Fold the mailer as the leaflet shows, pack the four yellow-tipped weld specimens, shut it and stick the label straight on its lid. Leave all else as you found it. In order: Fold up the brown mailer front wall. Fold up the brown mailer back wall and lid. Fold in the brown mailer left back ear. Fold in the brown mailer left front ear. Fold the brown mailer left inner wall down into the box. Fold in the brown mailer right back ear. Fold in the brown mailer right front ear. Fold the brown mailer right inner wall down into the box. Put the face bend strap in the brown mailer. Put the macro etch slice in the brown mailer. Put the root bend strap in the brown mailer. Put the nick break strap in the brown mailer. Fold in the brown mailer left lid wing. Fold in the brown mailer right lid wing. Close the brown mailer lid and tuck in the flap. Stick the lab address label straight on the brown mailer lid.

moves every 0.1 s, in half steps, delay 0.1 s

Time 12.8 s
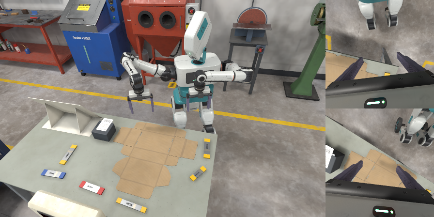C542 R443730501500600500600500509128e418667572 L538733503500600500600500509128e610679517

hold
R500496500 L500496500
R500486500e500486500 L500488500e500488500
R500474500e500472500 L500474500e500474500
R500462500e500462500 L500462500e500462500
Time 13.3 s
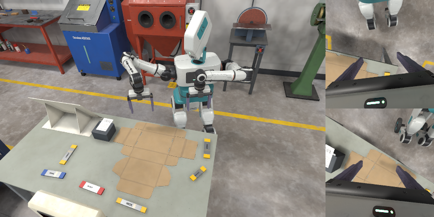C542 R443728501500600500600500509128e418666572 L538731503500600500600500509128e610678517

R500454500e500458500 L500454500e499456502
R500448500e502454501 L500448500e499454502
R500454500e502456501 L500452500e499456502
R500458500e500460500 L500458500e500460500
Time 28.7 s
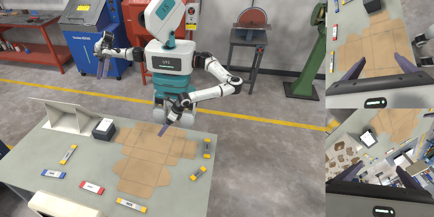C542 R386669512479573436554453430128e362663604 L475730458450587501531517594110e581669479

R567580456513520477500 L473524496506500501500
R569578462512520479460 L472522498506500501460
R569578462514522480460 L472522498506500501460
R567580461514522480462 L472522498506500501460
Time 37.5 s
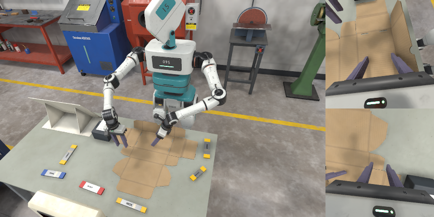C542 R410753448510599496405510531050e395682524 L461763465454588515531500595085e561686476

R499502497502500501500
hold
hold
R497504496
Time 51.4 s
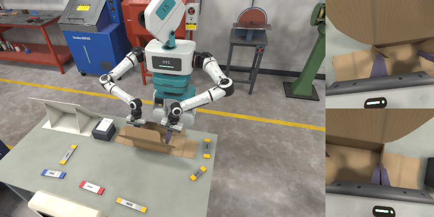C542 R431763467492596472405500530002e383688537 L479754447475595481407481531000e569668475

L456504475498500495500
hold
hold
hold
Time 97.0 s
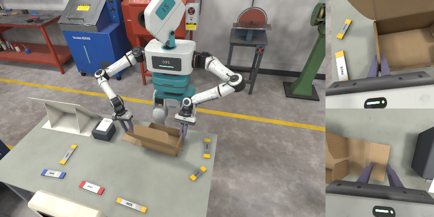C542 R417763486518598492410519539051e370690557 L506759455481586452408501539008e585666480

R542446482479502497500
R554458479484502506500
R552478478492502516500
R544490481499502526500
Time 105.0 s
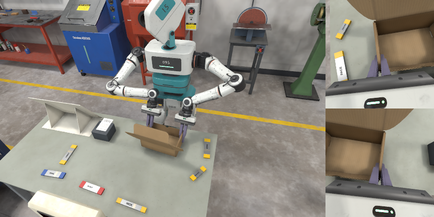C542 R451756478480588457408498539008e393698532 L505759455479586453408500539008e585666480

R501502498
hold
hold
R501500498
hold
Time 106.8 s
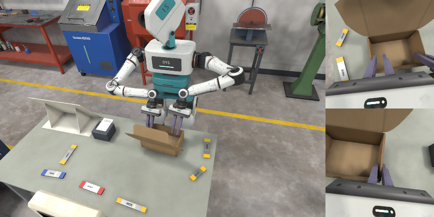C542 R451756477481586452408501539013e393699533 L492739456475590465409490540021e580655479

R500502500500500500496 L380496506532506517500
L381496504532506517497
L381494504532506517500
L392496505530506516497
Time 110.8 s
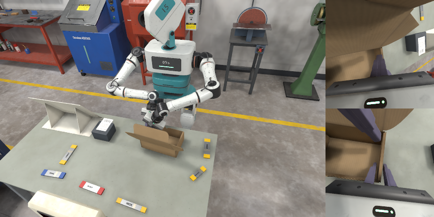C542 R450759476480586452408500539025e393700533 L450741458453588509419453534000e552669473

R500412500e492438474 L586474485497498492540
R500416500e495432473 L603476487495494487540
R500448500 L611474484494492484540
L613476485493492481540
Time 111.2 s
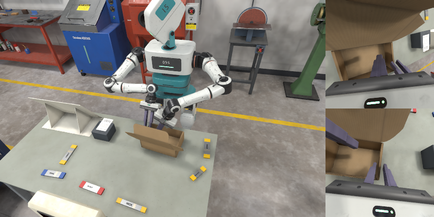C542 R450742476480585452408501539025e392689529 L469735454458590505415458534000e568663475

L613478485494492480540
L613480485493494481529
L616492484493494481500e563480531
L615508485493492481500e558490532
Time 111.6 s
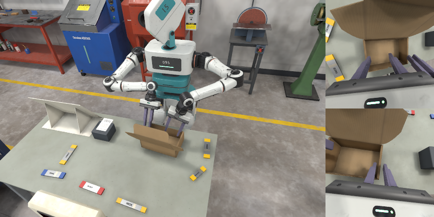C542 R450740476480586452408500539025e392688529 L493730451470595498409472531069e583658480

L613522485493492481500e555500533
R500500500 L612534486493492481500e553504534
L611538485492492483500
L607538484491492482500
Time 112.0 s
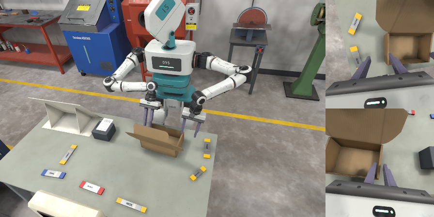C542 R450740476480586452408500539025e392688529 L518734447483598491405485526069e596657487

L599536487491492482500
L585534489492492483500
L557530491
L531528495
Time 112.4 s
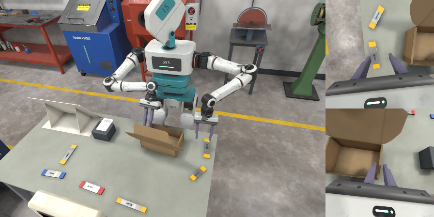C542 R450740476480586452408500539025e392688529 L540741444495599484402499521069e605660494

L514518498
L507508499498498499500
L502504501
L500502500
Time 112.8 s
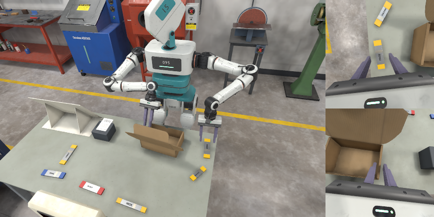C542 R450740476480586452408500539025e392688528 L544745443497599483402500520069e607662496

hold
hold
L503548499500500500494
L504594500e487522485
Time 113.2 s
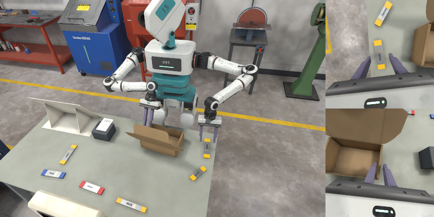C542 R450740476480586452408500539025e392688528 L544746443497598482402500520069e607662496

L505596503e488522488
L502568501e490518489
L500536500
L498510499499500502460
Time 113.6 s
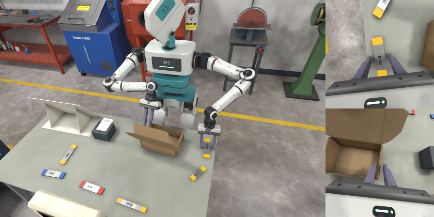C542 R450740476480586452408500539025e392688528 L545764444497599483402501520062e604667493

L500504500500500500460
L502504501502500501460
L500504500502500501490
L500500500500500500490
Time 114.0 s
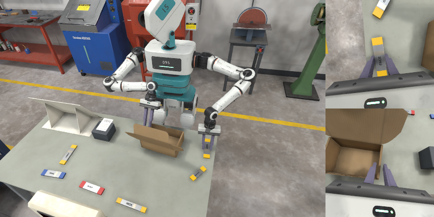C542 R450740476480586452408500539025e392688528 L545764443496598483402500520037e604667493

L500482500501500498490
L500456500
L499420497
L500400500
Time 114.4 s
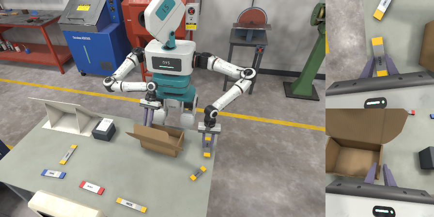C542 R450740476480586452408500539025e392688528 L545759444497599483402501520037e605666494

L498398499
L498410499e511470514
L500436500
L500464500
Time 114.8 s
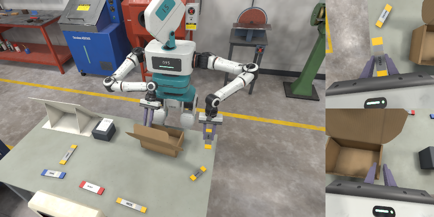C542 R450740476480586452408500539025e392688528 L545739443497599483402500520037e608660497

hold
hold
hold
L451498506503532499500
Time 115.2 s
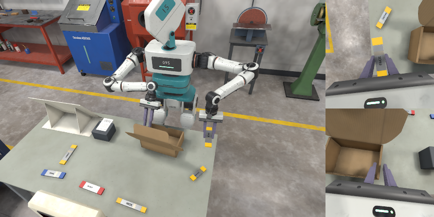C542 R450740476480586452408500539025e392688528 L545736443497599483402500520037e608659497

L405500511506566496500
L384502512504578495500
L385502515504578497500
L387500515503578499500e422494450
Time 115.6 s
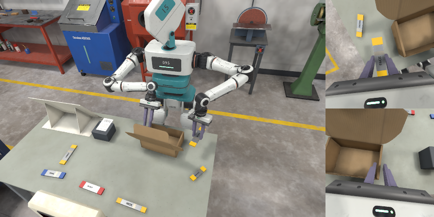C542 R450740476480586452408500539025e392688528 L526737446493599489421501561037e598658489

L388500514502578501500e419494456
L388502514503578504500e417500461
L389502515503578504500
L389500515500578504500
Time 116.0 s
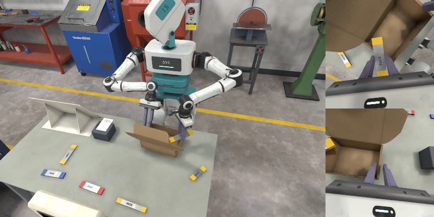C542 R450740476480586452408500539025e392688528 L501738449489599498469499595037e580657479

L390500513498578508500
L408502512498578510500
L430512509498570510500
L446542506497544505500
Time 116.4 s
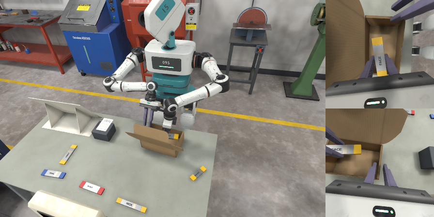C542 R450740476480586452408500539025e392688528 L480739452485599505527499596037e562661474

L456574504
L475588502
L494584499
L503566499
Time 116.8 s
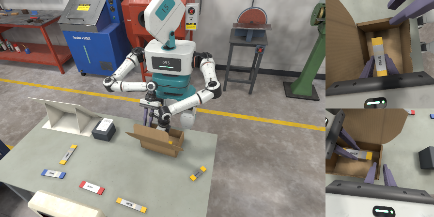C542 R450740476480586452408500539025e392688528 L472755453484598507539500592037e552670473

L503546499500500500511e496518503
L500522500e497504501
hold
hold
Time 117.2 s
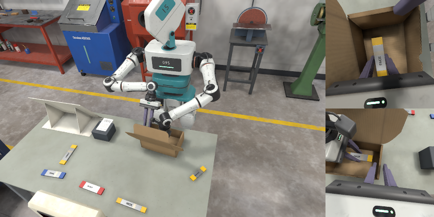C542 R450740476480586452408500539025e392688528 L472764453484598507539500592043e550675473

hold
hold
L500496500
L500478500
L500454500
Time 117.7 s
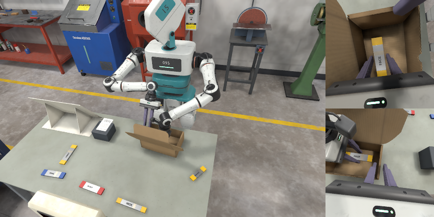C542 R450740476480586452408500539025e392688528 L472763453484598507539500592048e550674473

L500432500
L502420501
L502414501
L507418499500496500515
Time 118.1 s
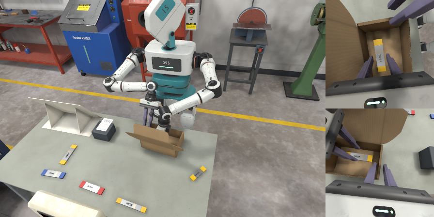C542 R450740476480586452408500539025e392688528 L472750453484598506539500592048e552668473

L541438484499482502500
L577460468497468501500
L596472459496460503500
L596476459498460504500e592484521
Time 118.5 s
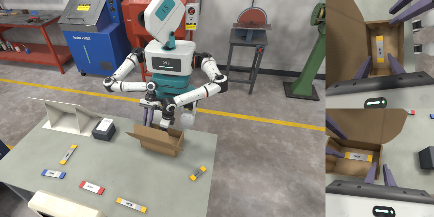C542 R450740476480586452408500539025e392688528 L481736449482598503527502596063e562661474

L595476458498460504500e583482526
L595478454497460505500
L586490443499458506500
L574502426499456506500
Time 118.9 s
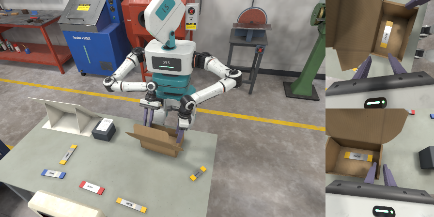C542 R450740476480586452408500539025e392688529 L501731440479598495496505600063e581658479

L560520415498458508500
L548532407498460508500
L542538405498460508500
L537536407498460510500
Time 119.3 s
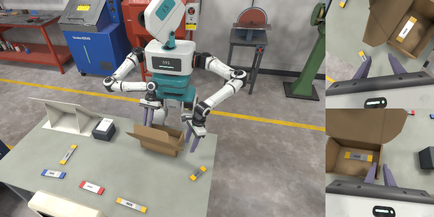C542 R450740476480586452408500539025e392688529 L515734422476596487465503594063e586661481

L533532416498462510500
L529530428498466510500
L518528451497478505500
L510526474
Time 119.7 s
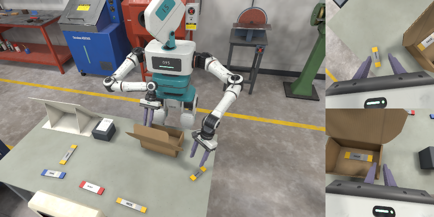C542 R450740476480586452408500539025e392688528 L523741404473594480440500580063e582667479

L501516487
L501508494
hold
L500502500
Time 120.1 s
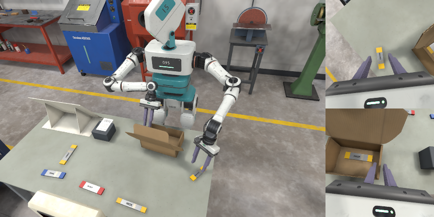C542 R450740476480586452408500539025e392688528 L524745400474594478437500578063e580669478

hold
hold
L504548502501500503491
L506592501
L504596500
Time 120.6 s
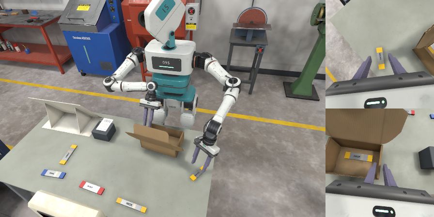C542 R450740476480586452408500539025e392688528 L524749400473594478437500578063e580671478

L498566499
L499534502
L500510500e495496497
Le496494498
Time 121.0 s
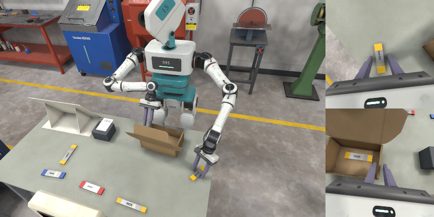C542 R450740476480586452408500539025e392688528 L525764400472594478437499578054e577679478

L500504500501500498460
L500504500501500498460
L496504503500500500466
hold
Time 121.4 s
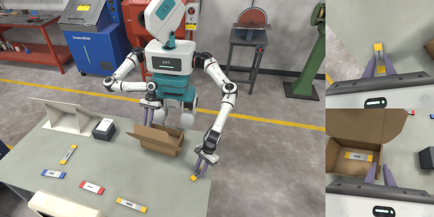C542 R450740476480586452408500539025e392688528 L525764400473594478437500577029e576678478

L499500502
L499482502
L499456502
L498420499
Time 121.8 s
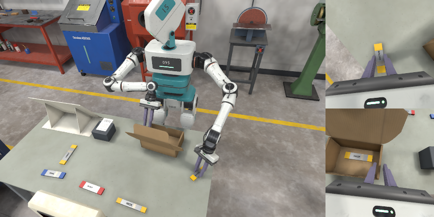C542 R450740476480586452408500539025e392688529 L525763400473594478437500578029e577677478

L500400500
L501400498
L501412498
L500438500
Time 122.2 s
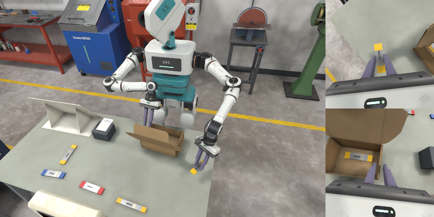C542 R450740476480586452408500539025e392688528 L525744400473594478437500577029e581668478

L499466502
L500488500
hold
hold
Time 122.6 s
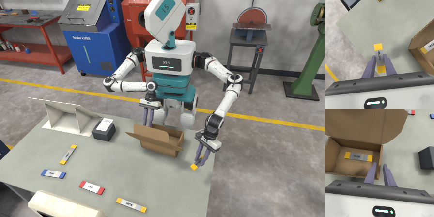C542 R450740476480586452408500539025e392688528 L525736400473594478437500577029e582665479

hold
R460492510505498498500 L499500548501516498500
R419484522508496497500 L498502594502532496500
R401480527508494497500 L492500611503536495500
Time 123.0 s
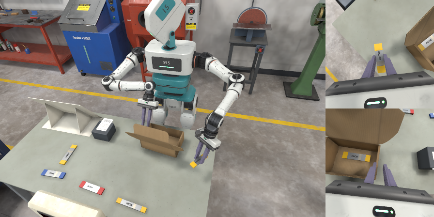C542 R444739477481587454408500539025e389687531 L525736406473594481443500582029e584665480

R404482526508494497500 L482500609503536495500e545490527
R405484524508496497500 L462504599504542497500e524492515
R405482524508496497500 L440502591504546497500e498498499
R404482526508496497500 L424502582504546497500e475500484
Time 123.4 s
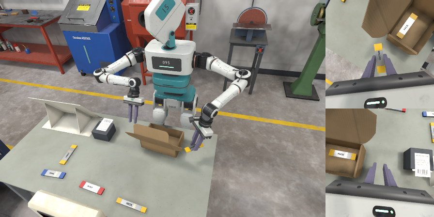C542 R424735483485590458406500535025e372682549 L519737429471595490470501595029e594663486

R402482525508496497500 L417504574503542499500e465500479
R403482523507496499500 L414502570501540503500e460500477
R412484523507496499500 L415502568501540503500e456502477
R447490515505496498500 L417500569501538503500e451500477
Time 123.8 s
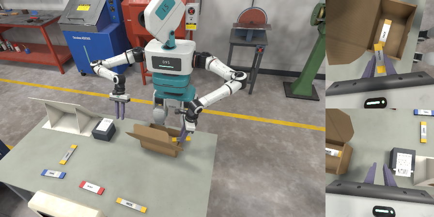C542 R403731488488592463405500532025e363676568 L501737445470595500501500600029e588663482

R482498505 L419504570502538505500e450504479
L419506566501542507500
L425520562501542507500
R500500500 L443550546500528504500
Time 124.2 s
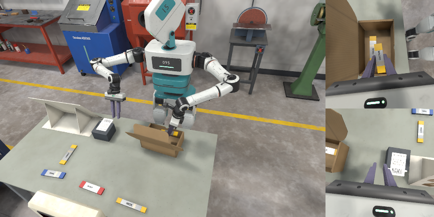C542 R398730490490593464405501530025e361675574 L484739460469594511532500595029e577664477

L465576528
L485586513
L496580503
L501562498
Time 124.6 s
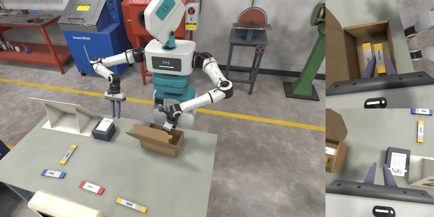C542 R398730490489593464405501530025e361675574 L477755465469594514539500592029e569672475

L503544499500500500511
L502522501
hold
hold
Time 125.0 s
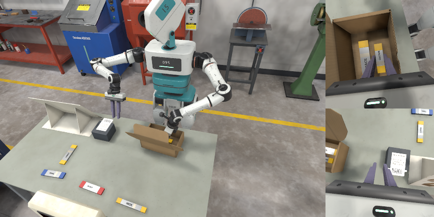C542 R398730490489593464405501530025e361675574 L477763465468594514540500592039e567677475

hold
hold
L500496500
L500476500
L500454500e505472498
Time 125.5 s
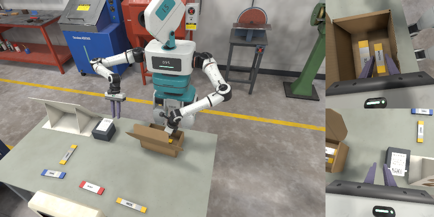C542 R398730490489593464405501530025e361675574 L477763465469594514539500592040e567677475

L500434500e512460499
Re501498498 L500420500
L500412500
L499410497498500504500
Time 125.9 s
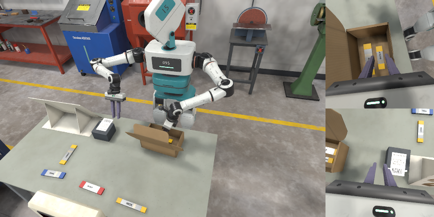C542 R398730490489593465405501530025e361675574 L477747465468594513539500592040e569669475

L497410496484500515500
L494412493471500524500
L494436495475500521500
L495464496485500513500
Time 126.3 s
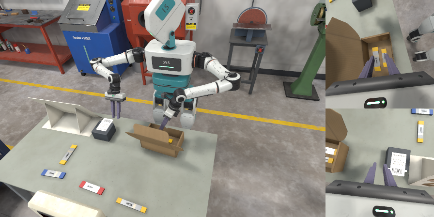C542 R398730490489593464405501530025e361674574 L476728464457590500538518591040e577661477

L497486496
hold
hold
hold
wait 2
